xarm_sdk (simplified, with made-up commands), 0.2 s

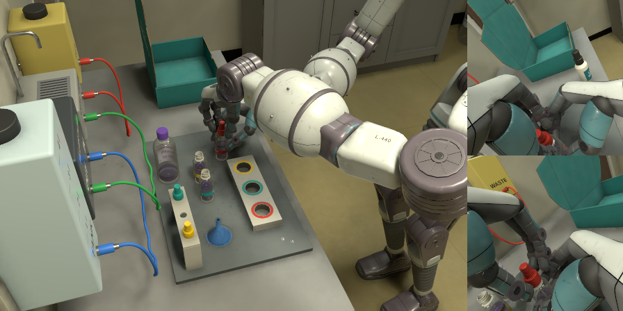R 648 -93 65, 77 41 -49, 47 -88 0, 25, tips 21 34 153, 30 80 155, 6 80 155. L 650 -92 109, -1 0 -100, -33 94 0, 27, tips 22 -34 153, 30 -82 154, 6 -82 154. Base. Camera 890 853 901, -20 -71 -67, -96 29 -2
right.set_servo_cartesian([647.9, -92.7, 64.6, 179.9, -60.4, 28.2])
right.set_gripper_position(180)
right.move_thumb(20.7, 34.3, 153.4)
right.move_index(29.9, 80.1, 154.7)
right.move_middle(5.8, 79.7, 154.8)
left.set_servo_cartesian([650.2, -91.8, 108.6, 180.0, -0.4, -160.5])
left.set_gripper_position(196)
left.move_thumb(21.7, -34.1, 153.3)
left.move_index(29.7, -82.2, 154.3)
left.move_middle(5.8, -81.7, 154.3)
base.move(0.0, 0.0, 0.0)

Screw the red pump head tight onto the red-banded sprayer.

right.set_servo_cartesian([646.9, -93.2, 63.6, 179.9, -60.4, 21.2])
right.set_gripper_position(70)
right.move_thumb(23.5, 67.4, 142.3)
right.move_index(29.2, 59.2, 147.6)
right.move_middle(6.5, 67.3, 149.9)
left.set_servo_cartesian([652.5, -91.2, 108.6, 180.3, 0.0, -139.0])
left.set_gripper_position(195)
left.move_thumb(21.8, -34.7, 153.0)
left.move_index(29.7, -82.1, 154.3)
base.move(-0.1, -0.1, 0.0)
